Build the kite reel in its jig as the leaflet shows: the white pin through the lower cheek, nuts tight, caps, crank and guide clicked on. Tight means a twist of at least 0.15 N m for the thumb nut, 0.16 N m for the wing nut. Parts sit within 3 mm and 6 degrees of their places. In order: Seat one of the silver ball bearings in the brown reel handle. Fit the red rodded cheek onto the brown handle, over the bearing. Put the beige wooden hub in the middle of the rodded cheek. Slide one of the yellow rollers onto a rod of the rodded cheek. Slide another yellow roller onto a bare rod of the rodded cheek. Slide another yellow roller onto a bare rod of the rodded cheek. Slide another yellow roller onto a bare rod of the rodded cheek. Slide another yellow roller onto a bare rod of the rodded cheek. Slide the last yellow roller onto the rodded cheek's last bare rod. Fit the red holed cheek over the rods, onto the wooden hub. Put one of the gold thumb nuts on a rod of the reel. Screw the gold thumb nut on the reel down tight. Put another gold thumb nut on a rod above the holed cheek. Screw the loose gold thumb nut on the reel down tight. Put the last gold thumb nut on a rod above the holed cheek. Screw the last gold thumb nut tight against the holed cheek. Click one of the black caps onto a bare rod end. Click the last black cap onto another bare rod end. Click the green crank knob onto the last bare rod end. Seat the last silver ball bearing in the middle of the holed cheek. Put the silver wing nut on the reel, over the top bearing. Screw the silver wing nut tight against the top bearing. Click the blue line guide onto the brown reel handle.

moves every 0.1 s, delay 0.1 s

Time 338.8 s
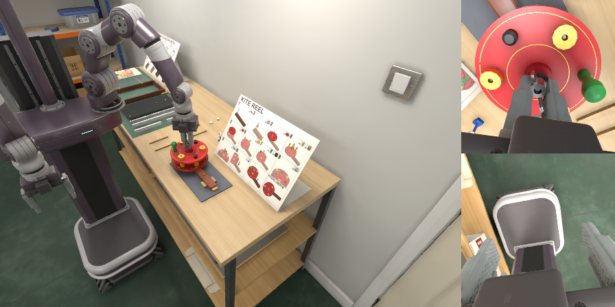C539 R357668387499600501419500441094e339544401 L459661460499600500406500533016e422546471

L499499500500559500500
L499499500500559499500
L499499500500559499500
L499499500500555500500
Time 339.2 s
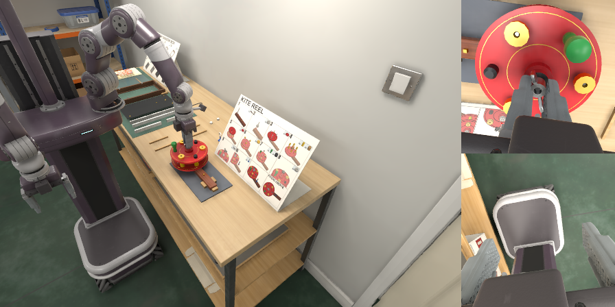C539 R357668387499600501419500441094e339544401 L459661460500600500467500594016e422546471

L499499500500534500500
hold
hold
hold
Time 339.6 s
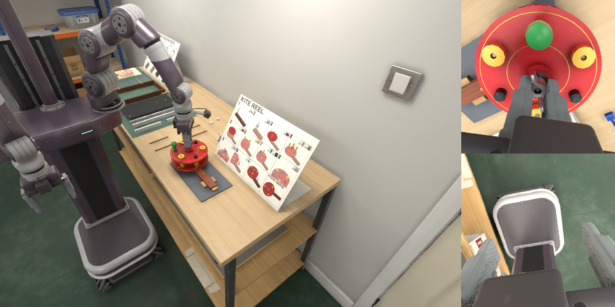C539 R357668387499600501419500441094e339544401 L459661459499600500507500600016e422546471

L499499500500500500539
hold
hold
hold
